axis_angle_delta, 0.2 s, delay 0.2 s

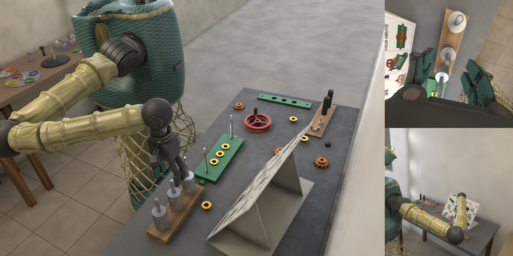R 506 -520 187, 1 0 -100, -100 2 -1, 68. Base. Camera 982 -1028 862, -47 65 -59, 85 52 -10

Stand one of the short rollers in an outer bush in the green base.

position: 0.3 -0.1 -5.3; rotation: -0.90 -0.29 0.33 0.1
base: 0.0 0.0 0.0
